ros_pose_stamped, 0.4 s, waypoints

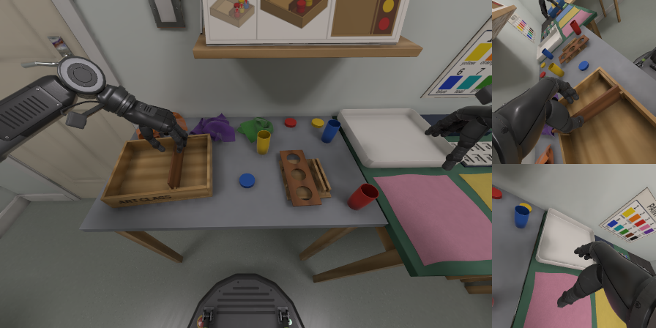R 447 -469 172, 0 0 -100, 94 -34 0, 96, tips 15 -12 123, 21 106 124, 4 106 125, -13 107 122, -28 104 102. L 502 217 113, 0 -4 -100, -5 100 -4, 35, tips 15 -22 124, 24 -71 125, 6 -72 125, -10 -40 66, -22 -39 59. Base. Head 0 42. Camera 161 -1 471, 62 0 -79, 0 -100 0
right_pose: {position: {x: 0.4466, y: -0.4693, z: 0.1722}, orientation: {x: -0.818, y: -0.576, z: -0.001, w: 0.000}}
right_gripper: {position: 0.0960}
right_thumb: {thumb_x: 0.0150, thumb_y: -0.0120, thumb_z: 0.1231}
right_index: {index_x: 0.0211, index_y: 0.1056, index_z: 0.1242}
right_middle: {middle_x: 0.0040, middle_y: 0.1063, middle_z: 0.1253}
right_ring: {ring_x: -0.0125, ring_y: 0.1067, ring_z: 0.1216}
right_little: {little_x: -0.0281, little_y: 0.1044, little_z: 0.1022}
left_pose: {position: {x: 0.5017, y: 0.2167, z: 0.1126}, orientation: {x: -0.025, y: 1.000, z: -0.018, w: 0.001}}
left_gripper: {position: 0.0350}
left_thumb: {thumb_x: 0.0145, thumb_y: -0.0217, thumb_z: 0.1244}
left_index: {index_x: 0.0239, index_y: -0.0715, index_z: 0.1250}
left_middle: {middle_x: 0.0061, middle_y: -0.0719, middle_z: 0.1254}
left_ring: {ring_x: -0.0101, ring_y: -0.0400, ring_z: 0.0659}
left_little: {little_x: -0.0217, little_y: -0.0394, little_z: 0.0593}
base: {forward: 0.0000, left: 0.0000, turn_left: 0.000}
head: {pan: -0.001, tilt: 0.732}

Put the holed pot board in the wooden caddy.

right_pose: {position: {x: 0.4463, y: -0.4685, z: 0.1726}, orientation: {x: -0.818, y: -0.576, z: -0.001, w: 0.000}}
left_pose: {position: {x: 0.4781, y: 0.3729, z: 0.1420}, orientation: {x: -0.215, y: 0.977, z: -0.001, w: 0.001}}
left_gripper: {position: 0.0351}
left_thumb: {thumb_x: 0.0145, thumb_y: -0.0211, thumb_z: 0.1244}
left_middle: {middle_x: 0.0061, middle_y: -0.0720, middle_z: 0.1253}
left_ring: {ring_x: -0.0101, ring_y: -0.0401, ring_z: 0.0662}
left_little: {little_x: -0.0215, little_y: -0.0397, little_z: 0.0591}
base: {forward: 0.0000, left: 0.0001, turn_left: 0.000}
